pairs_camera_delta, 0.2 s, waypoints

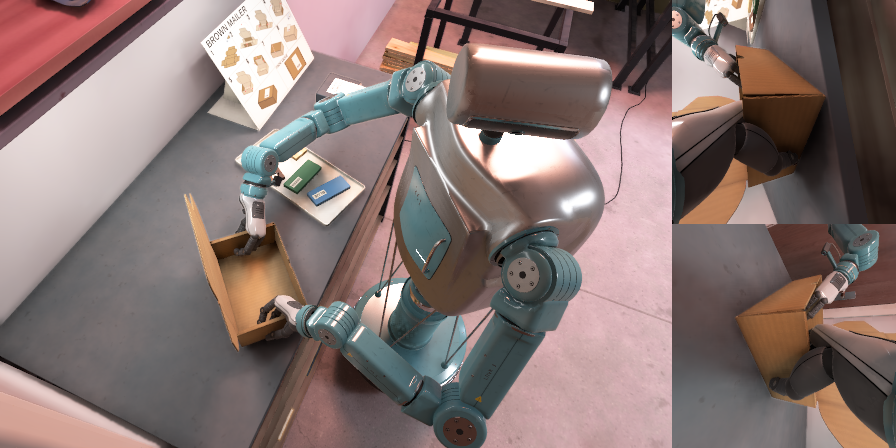R -244 54 1061, -59 63 51, 40 77 -50, 15, tips 15 32 124, 21 61 125, 4 62 125. L -155 242 954, -63 64 44, 42 75 -50, 3, tips 15 -33 124, 21 -51 125, 3 -52 124. Base. Camera 957, 5 -55 -83

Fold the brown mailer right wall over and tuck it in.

R: position x=+0 y=+1 z=+0 grip=+4 thumb thumb_x=+0 thumb_y=-3 thumb_z=+0 index index_x=+0 index_y=+4 index_z=+1 middle middle_x=+0 middle_y=+3 middle_z=+0 | L: position x=+0 y=+2 z=+1 rotation rx=-0.2 ry=-0.2 rz=+0.3 grip=-3 thumb thumb_x=+4 thumb_y=-31 thumb_z=-14 index index_x=-2 index_y=+21 index_z=-11 middle middle_x=+2 middle_y=+8 middle_z=-4 | base forward=+0 left=+0 turn_left=+0.0
